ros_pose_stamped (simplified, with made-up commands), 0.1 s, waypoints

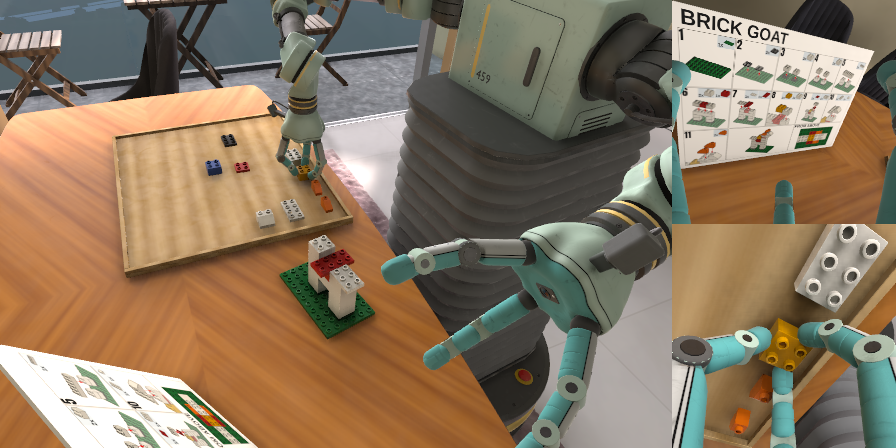R 359 -264 769, 0 0 -100, -99 11 0, 28, tips 0 -19 145, 20 9 145, -22 11 146. L 539 398 1049, 92 -2 -39, 30 -57 76, 142, tips 0 82 147, 71 -41 147, -71 -41 147. Base. Camera 718 524 1345, -38 -66 -65, -88 47 4
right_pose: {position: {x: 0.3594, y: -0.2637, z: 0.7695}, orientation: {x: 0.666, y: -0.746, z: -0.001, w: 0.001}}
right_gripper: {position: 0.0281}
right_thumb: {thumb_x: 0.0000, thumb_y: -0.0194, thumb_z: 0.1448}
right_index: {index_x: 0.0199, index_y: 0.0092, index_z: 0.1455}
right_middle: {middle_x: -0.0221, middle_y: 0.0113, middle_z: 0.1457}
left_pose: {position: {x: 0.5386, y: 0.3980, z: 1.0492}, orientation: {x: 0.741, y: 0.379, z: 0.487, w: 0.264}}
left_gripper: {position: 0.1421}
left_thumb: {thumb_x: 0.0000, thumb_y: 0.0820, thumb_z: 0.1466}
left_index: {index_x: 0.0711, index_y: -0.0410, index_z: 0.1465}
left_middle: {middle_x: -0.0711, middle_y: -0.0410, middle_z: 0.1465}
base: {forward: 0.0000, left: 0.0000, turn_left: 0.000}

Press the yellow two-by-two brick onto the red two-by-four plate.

right_pose: {position: {x: 0.3617, y: -0.2585, z: 0.7940}, orientation: {x: 0.661, y: -0.750, z: -0.001, w: 0.000}}
right_gripper: {position: 0.0135}
right_thumb: {thumb_x: 0.0000, thumb_y: -0.0116, thumb_z: 0.1410}
right_index: {index_x: 0.0021, index_y: 0.0045, index_z: 0.1373}
right_middle: {middle_x: -0.0043, middle_y: 0.0030, middle_z: 0.1379}
left_pose: {position: {x: 0.5387, y: 0.3987, z: 1.0489}, orientation: {x: 0.741, y: 0.380, z: 0.487, w: 0.265}}
base: {forward: 0.0001, left: 0.0006, turn_left: 0.000}
